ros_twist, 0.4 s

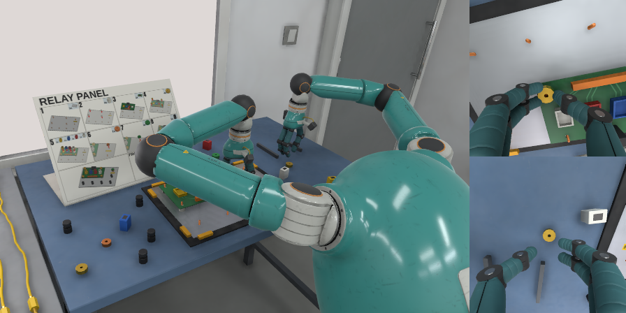R 512 -156 63, 1 0 -100, -18 98 0, 30, tips 0 -24 146, 12 23 147, -12 23 147. L 447 123 45, 0 0 -100, 25 97 0, 13, tips 0 15 145, 12 -15 146, -12 -15 146. Base. Camera -304 712 623, 70 -54 -46, -58 -81 8

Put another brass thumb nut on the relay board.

right_twist: {linear: {x: 0.000, y: 0.000, z: 0.000}, angular: {x: 0.00, y: 0.00, z: 0.00}}
right_gripper: {position: 0.031}
right_thumb: {thumb_x: 0.000, thumb_y: 0.000, thumb_z: 0.000}
right_index: {index_x: 0.000, index_y: 0.000, index_z: 0.000}
right_middle: {middle_x: 0.000, middle_y: 0.000, middle_z: 0.000}
left_twist: {linear: {x: 0.002, y: -0.001, z: 0.000}, angular: {x: 0.01, y: 0.00, z: -2.08}}
left_gripper: {position: 0.000}
left_thumb: {thumb_x: 0.000, thumb_y: 0.000, thumb_z: 0.000}
left_index: {index_x: 0.000, index_y: 0.000, index_z: 0.000}
left_middle: {middle_x: 0.000, middle_y: 0.000, middle_z: 0.000}
cmd_vel: {linear: {x: 0.000, y: 0.000}, angular: {z: 0.000}}
